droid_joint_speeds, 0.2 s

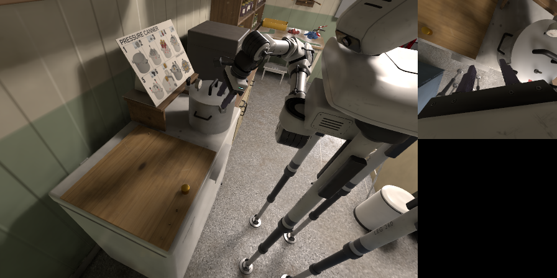R joints 86 112 -43 137 -58 93 26, 526 -14 1136, 34 -1 -94, 57 -80 21, 52. Torso joints 611. Base. Camera 380 608 1528, 20 -69 -69, -93 -36 9

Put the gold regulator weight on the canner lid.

[-0.89, 0.12, 0.07, 0.13, -0.20, 0.09, 1.35, 0.53, 0.000, 0.000, 0.000, 0.00]
